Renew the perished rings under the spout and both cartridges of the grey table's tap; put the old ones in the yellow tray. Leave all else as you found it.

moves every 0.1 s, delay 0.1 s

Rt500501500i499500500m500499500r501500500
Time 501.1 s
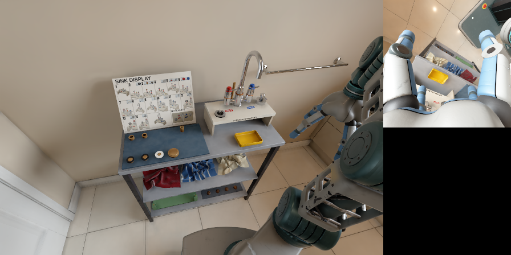C545 R608601343500600500400500502160t500407658i593500658m500593658r407500658e571550283 E500545

R500499500t500512500i488500500m500488500r512500500
R500498500
Rt500511499i489500499m500489499r511500499
Rt500510499i490500499m500490499r510500499
Rt500511500i489500500m500489500r511500500
Rt500513500i488500500m500488500r512500500
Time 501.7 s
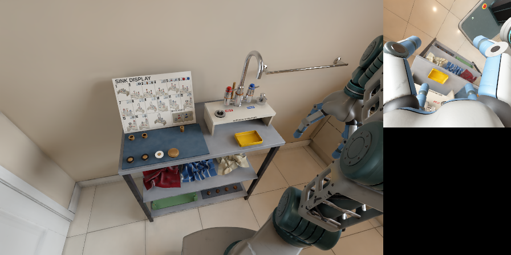C545 R608601343500600500400500502139t500422657i579500657m500579657r421500657e571550283 E500545

Rt500513500i488500500m500488500r512500500
Rt500512500i488500500m500488500r512500500
Rt500512500i488500500m500488500r512500500
Rt500512500i488500500m500488500r512500500
R500496500t500512500i488500500m500488500r512500500e500497500
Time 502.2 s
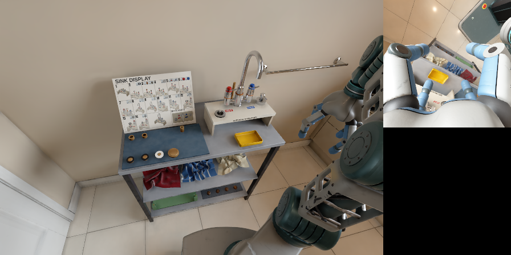C545 R608601343500600500400500502102t500441657i562500658m500562658r438500658e571550283 E500545

R500489500t500505500i488500500m500488500r512500500e500489500
R500482500t500505500i495500500m500495500r505500500e500481500
R500479500t500502500i495500500m500495500r505500500e500478500
R500480500t500506499i494500499m500494499r506500499e500479500
R500486500t500501500i498500500m500498500r502500500e500485500
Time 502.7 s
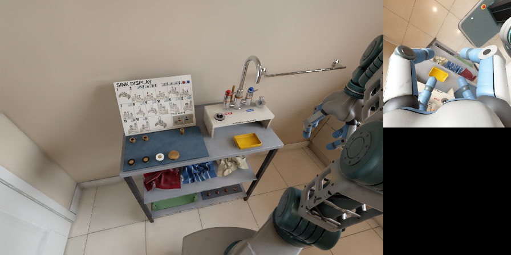C545 R608601343500600500400500502078t500452657i549500658m500549658r451500658e571550283 E500545

hold
hold
hold
hold
hold
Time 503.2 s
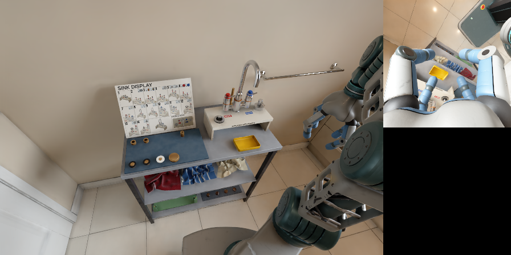C545 R608601343500600500400500502074t500453657i547500658m500547658r453500658e571550283 E500545

hold
R498500500500499500500
R494499501500498500500
R489498502500497500500e501500496
R484497502500495500500e503500493
R480495501500493500500e503501491
R475495500500492500500e503501490
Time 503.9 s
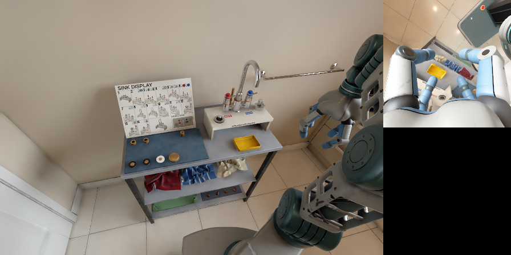C545 R605600344500600500400500498074t500453657i547500658m500547658r453500658e571550281 E500545

R471494499500491500500e504500488
R469494497500489501500e505500487
R466494494500488501500e506501485
R463494491500488501500e507501484
R462493487500487501500e509501483
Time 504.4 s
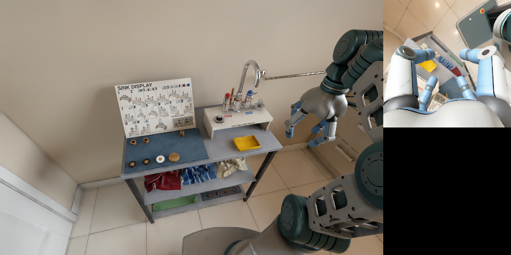C545 R589597343501600500402501479075t500453657i547500658m500547658r453500658e573550275 E500545

R463492483500487501500e511501483
R464493479500487501500e512501483
R465493476500486501500e512501484
R467493474499486501500e513502485
R471494473499487501500e514502487
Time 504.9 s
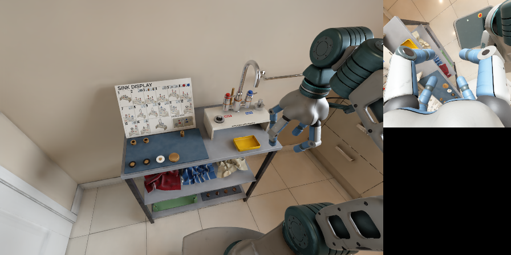C545 R569594334501600501410501457075t500453657i547500658m500547658r453500658e578551265 E500545

R474495473499488501500e515502488
R478495473499489501500e513501489
R481495475499490501500e512501491
R484496477499491501500e511502493
R488497480499492501500e510502494
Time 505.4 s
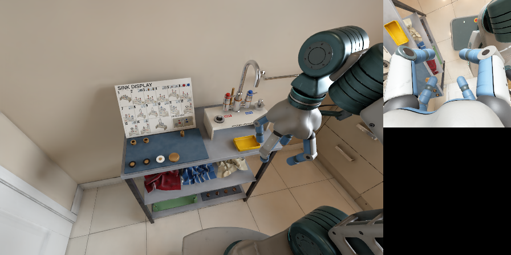C545 R557591321501600500420501440075t500453657i547500658m500547658r453500658e585551259 E500545

R491498483499494501500e509501495
R493498487499496501500e506501497
R496499493e504501499
R498499497500499500500e502500500
R499500499500499500500
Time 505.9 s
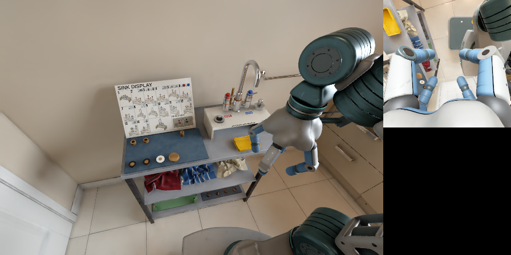C545 R552590312500600500427500431075t500453657i547500658m500547658r453500658e589552257 E500545

R500500500
hold
hold
hold
E498502
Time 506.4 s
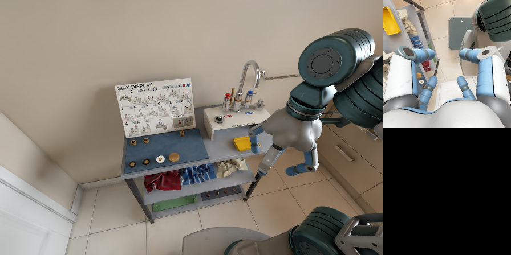C545 R551590312500600500428500430075t500453657i547500658m500547658r453500658e589552257 E500545

E489510
E479520
E477522
hold
hold
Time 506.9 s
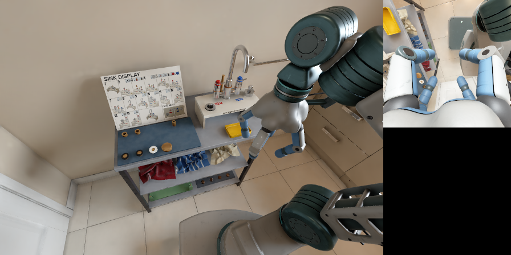C548 R546589316500600500433500426075t500453657i547500658m500547658r453500658e587551263 E497549

hold
hold
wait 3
B500500497
B500500490
B500500478
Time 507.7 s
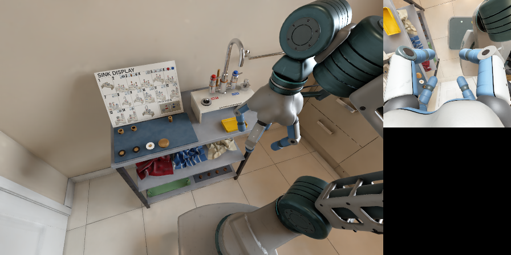C550 R544588318500600500435500424075t500453657i547500658m500547658r453500658e586550266 E495550

B500500466
B500500456
B500500447
R501500500 B500500439
B500500433
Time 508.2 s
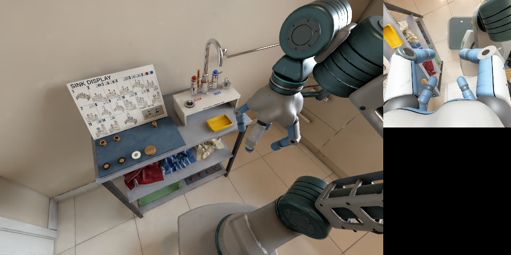C550 R544588318500600500435500424075t500453657i547500658m500547658r453500658e586550267 E495550

B500500428
B500500424
B500500422
B500500422
B500500423
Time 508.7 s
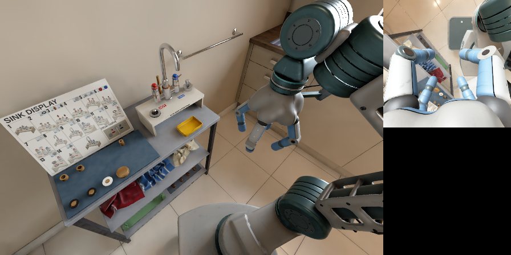C550 R544588318500600500435500424075t500453657i547500658m500547658r453500658e586551267 E495550

B500500426
B500500431
B500500437
B500500445
B500500454
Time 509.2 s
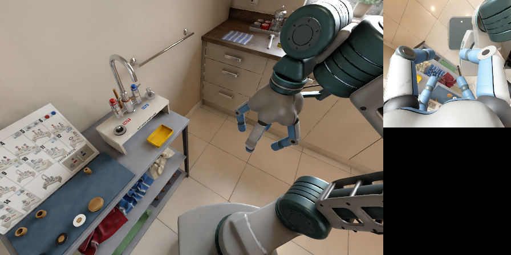C550 R544588318500600500435500424075t500453657i547500658m500547658r453500658e586551266 E495550

B500500465
B500500475
R499500500 B500500487
B503500496
B512500501
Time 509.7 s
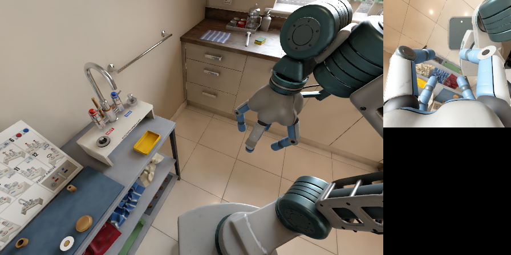C550 R544588318500600500435500424075t500453657i547500658m500547658r453500658e586551266 E495550

B525500501
B539500501
B549500500
B556500500
B559500500
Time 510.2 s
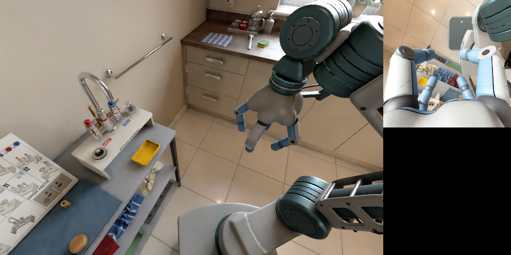C550 R544588318500600500435500424075t500453657i547500658m500547658r453500658e586551263 E495550

B559500500
B555500500
B547500500
B536500500
R500499498 B522500500
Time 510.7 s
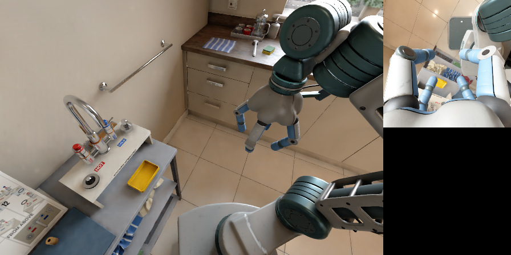C550 R544588317500600500435500424075t500453657i547500658m500547658r453500658e586550264 E495550

B509500501
B502500506
B502500514
B504500525
B505500534
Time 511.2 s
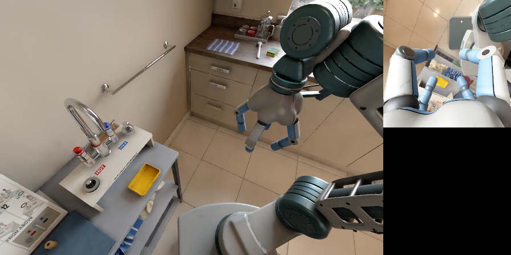C550 R544588318500600500435500424075t500453657i547500658m500547658r453500658e586551266 E495550

B507500543
B508500550
R499500501 B510501557
B511501564
B512501569
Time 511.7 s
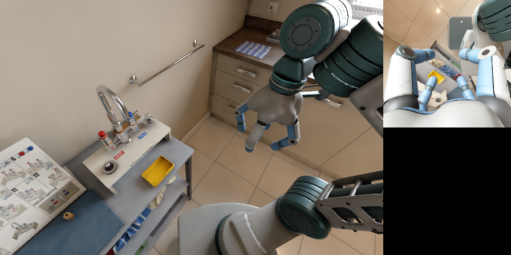C550 R544588318500600500435500424075t500453657i547500658m500547658r453500658e586551264 E495550

B512501573
B513501577
B514501580
B514501581
B514501581
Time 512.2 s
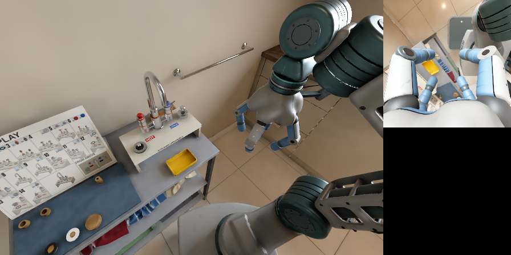C550 R544588318500600500435500424075t500453657i547500658m500547658r453500658e587551264 E495550

B514501579
B514501577
B513501574
B512501570
B511501564
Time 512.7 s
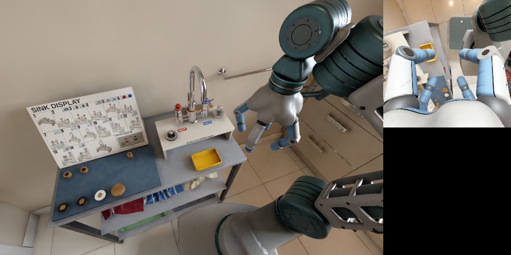C550 R544588318500600500435500424075t500453657i547500658m500547658r453500658e586550266 E495550

B510501557
B508501550
B507501542
B506501533
B504501524
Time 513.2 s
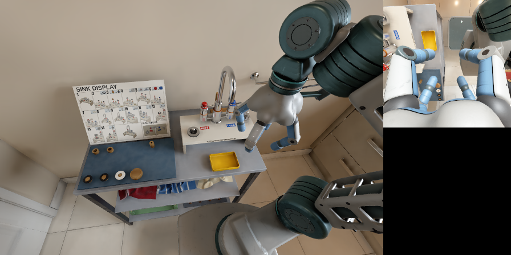C550 R544588318500600500435500424075t500453657i547500658m500547658r453500658e586550266 E495550

B502501515
R501500499
hold
hold
hold
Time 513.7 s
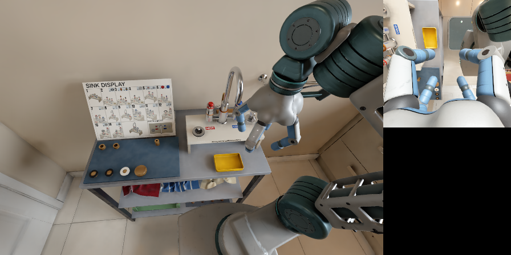C550 R544588317500600500435500424075t500453657i547500658m500547658r453500658e586551266 E495550

B501500500
B510500500
B523500500
B532500498
B530500496
B518500496
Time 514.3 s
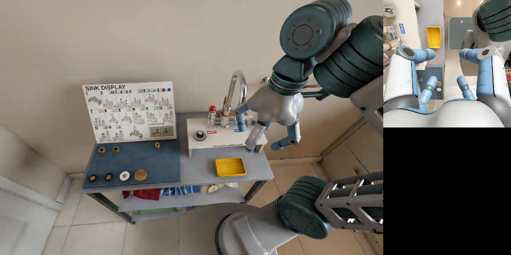C550 R544588317500600500435500424075t500453657i547500658m500547658r453500658e586551266 E495550

hold
hold
hold
hold
R499501509t500501500i499500500m500499500r501500500 B500500500
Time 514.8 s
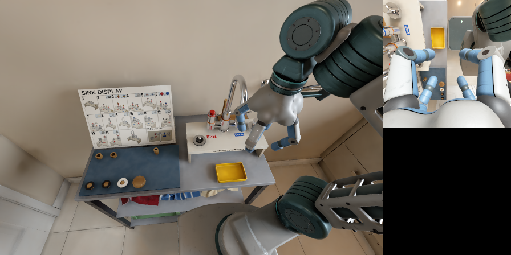C550 R544588318500600500435500424075t500453657i547500658m500547658r453500658e586551266 E495550

R498501519t500508498i487500497m500487497r513500497
R496503529t500504500i495500500m500495500r505500500
R495504534t500510498i484500496m500484496r516500496
R495504539t500499501i501500501m500501501r499500501
R494504545i503500501m500503501r497500501
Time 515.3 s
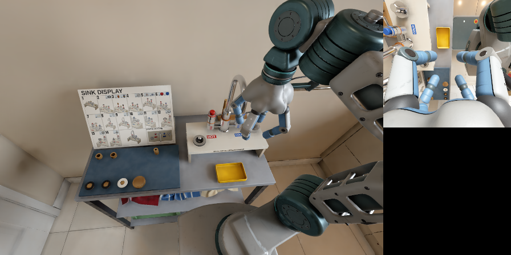C550 R543589328500600500435500424060t500459657i539500656m500539656r461500656e580549272 E495550

R494504550i507500502m500507502r493500502
R494503552
R495502552
R495502552
R496502548
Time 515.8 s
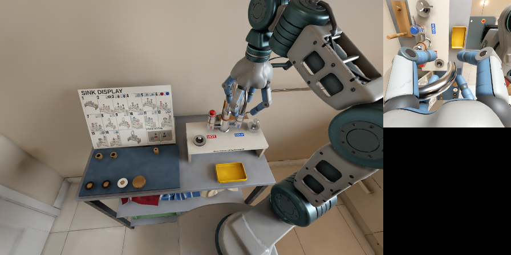C550 R540590351500600499435499424065t500458657i541500657m500541657r459500657e569548292 E495550

R497502542
R497501535
R497501530
R498501523
R499501517
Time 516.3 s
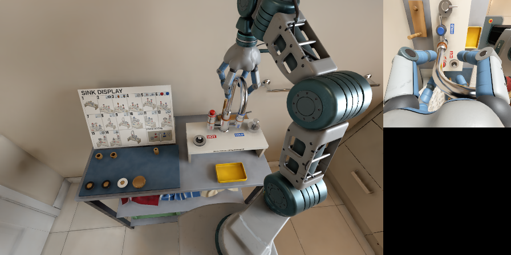C550 R538591375500600499435499424065t500458657i542500657m500542657r458500657e561552311 E495550

R500500509
R500500503500501500500
hold
hold
R500504498
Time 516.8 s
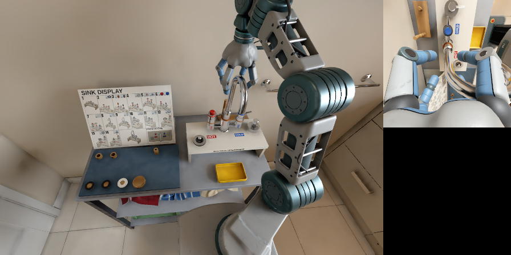C550 R538591379500600499434500425065t500458657i542500657m500542657r458500657e559553316 E495550

R501508496501499500500
R501506496
hold
hold
Rt500505500i495500500m500495500r505500500
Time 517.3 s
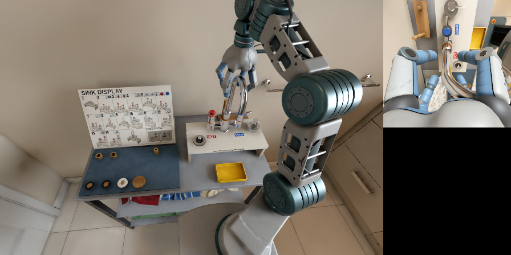C550 R538594378500600500435500424065t500458657i542500657m500542657r458500657e560552314 E495550

hold
Rt500505500i495500500m500495500r505500500
Rt500505500i495500500m500495500r505500500
Rt500505500i495500500m500495500r505500500
Rt500505500i495500500m500495500r505500500
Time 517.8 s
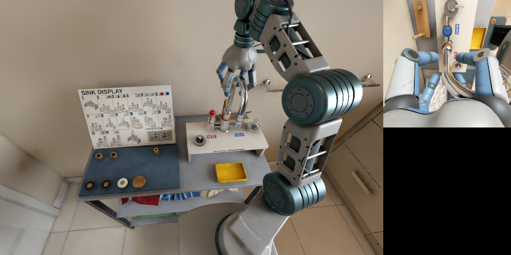C550 R538594378500600500435500424054t500464657i536500657m500536657r464500657e560552313 E495550

Rt500505500i495500500m500495500r505500500
Rt500505500i495500500m500495500r505500500
Rt500505500i495500500m500495500r505500500
Rt500505500i495500500m500495500r505500500
Rt500505500i495500500m500495500r505500500
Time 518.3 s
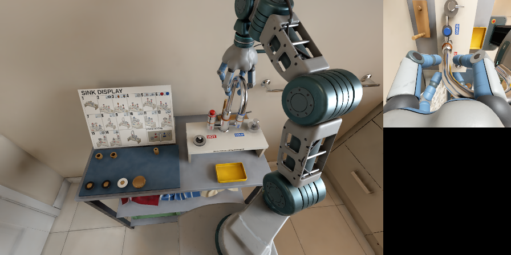C550 R538594378500600500435500424038t500472657i529500657m500529657r471500657e560552313 E495550

Rt500505500i495500500m500495500r505500500
Rt500505500i495500500m500495500r505500500
Rt500505500i495500500m500495500r505500500
Rt500505500i495500500m500495500r505500500
Rt500505500i495500500m500495500r505500500
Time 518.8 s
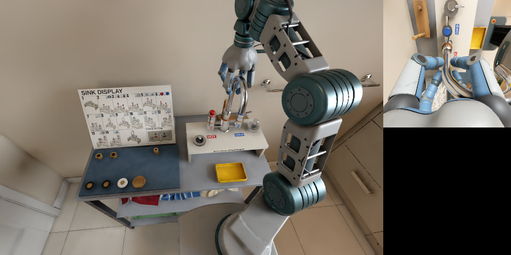C550 R538594378500600500435500424025t500478657i523500657m500523657r477500657e560552313 E495550

Rt500501500i495500500m500495500r505500500
Rt500499500i495500500m500499500r500500499
Rt500507497i492500496m500491496r509500496
Rt500518490i476500485m500476485r525500485
Rt500522487i470500480m500469480r532500480
Ri471500481
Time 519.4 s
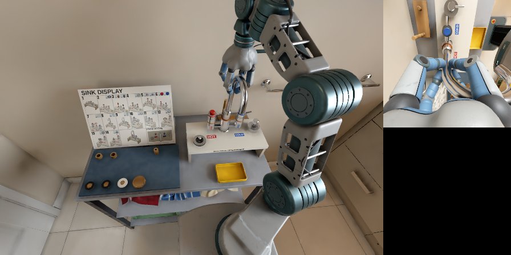C550 R538594378500600500435500424017t500482657i517500658m500518658r481500657e560552313 E495550

Rt500520489i472500481m500471481r530500481
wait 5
R500498500
hold
Rt500521488i470500479m500469479r532500479
Rt500523486i467500476m500466476r535500476
Rt500527483i462500470m500461470r540500470
hold
R499496500
R499495500
R499494500
R500492500e500503505
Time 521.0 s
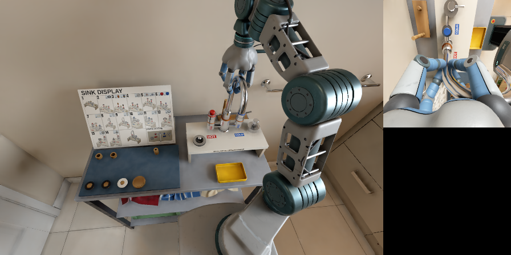C550 R538594378500600500435500424014t500484657i516500657m500517657r483500657e560552313 E495550

R500491500
R500495500t500522487i468500477m499467477r534500477
R500496500t500520488i470500479m499469479r531500479
R500496500t500523486i467500475m499466475r535500475
R500496500t500525484i463500472m499462472r538500472
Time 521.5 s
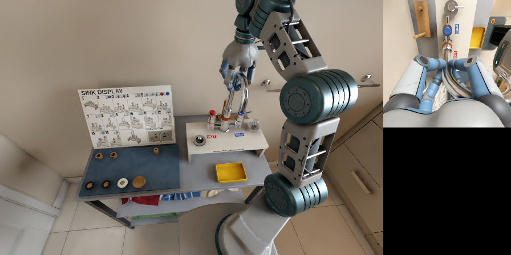C550 R538591378500600500435500424014t500484657i516500657m500517657r483500657e560553315 E495550

R500494500t500527483i462500470m499461470r540500470
R500492500m499461470
R500490500m499461470
R500490500
R499491500
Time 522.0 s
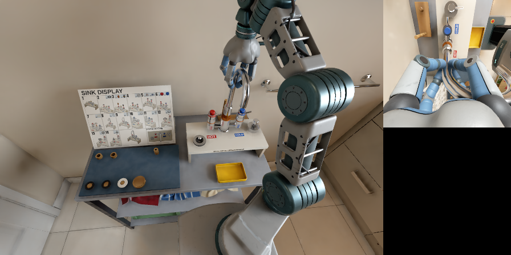C550 R538587378500600501435500424014t500484657i516500657m500517657r483500657e559553316 E495550

R500492500
hold
R500498500
hold
R500499499
R500499500499502500500
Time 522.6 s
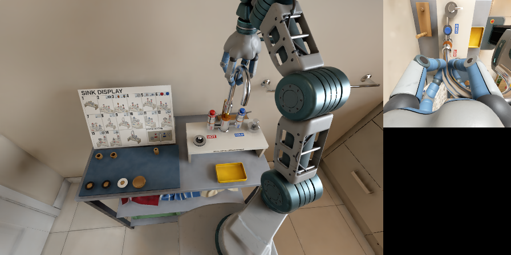C550 R538585378500600501435501424014t500484657i516500657m500517657r483500657e559553317 E495550

R501499504499508500500
R502500509499515500500
R503500510500518500500
R503500510500519500500t500526483m499461469r540499469
R503500510500519500500m499461469
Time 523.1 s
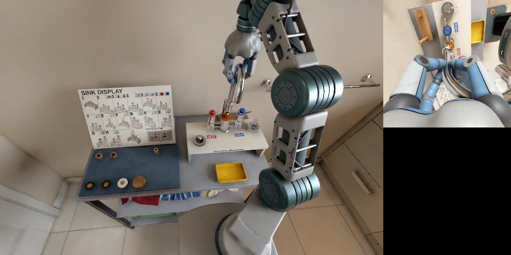C550 R539585382500600500420500440014t500484657i516500657m500517657r483500657e558554320 E495550

R503500510500519500500m499461470
R503501510500519499500m499461470
R503502509500519499500m499461470
R502503510500519500500m499461470
R502504509500519500500m499461470
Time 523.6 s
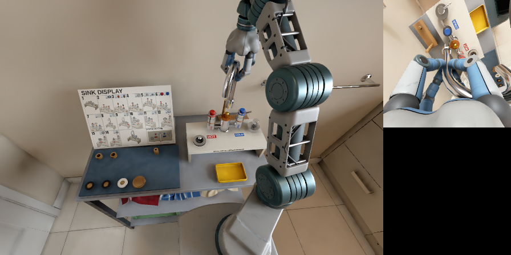C550 R541586387501600500404501471014t500484656i516500657m500517657r483500657e556555325 E495550

R502505508500518500500m499461470
R502505508500518500500t500526484m499461470
R503506508500519500500m498461470
R502507507500519501500m498461469r540499469
R502507507500519501500m498461469r540499469e501504505
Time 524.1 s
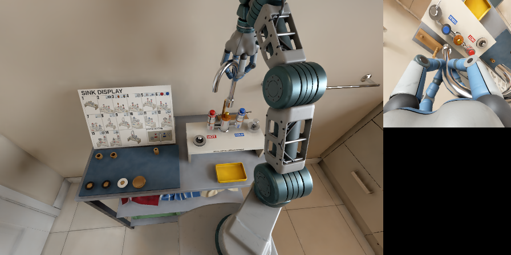C550 R542589392501600500400501506014t500484656i516500657m500517657r483500657e555556328 E495550

R504506507500519500500m498461469r540499469e502505506
R507509509500518500500m498461469r540499469
R511513512500516500500m498461469r540499469
R520519517500514500500i462499469m498461469r540499469
R530526523500513501500i462499469m498461469r540499469
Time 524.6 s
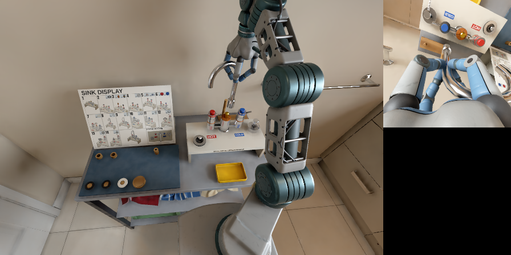C550 R545594396500600500406500535014t500484656i516500657m500517657r483500657e557558331 E495550

R536530526500512501500i462499469m498461469r540499469
R537530526500512500500m498461469r540499469
R534528524500511500500m498461469r540499469
R532526522500511500500m498461469r540499469
R527525519501509500500i462499469m498461469r540499469
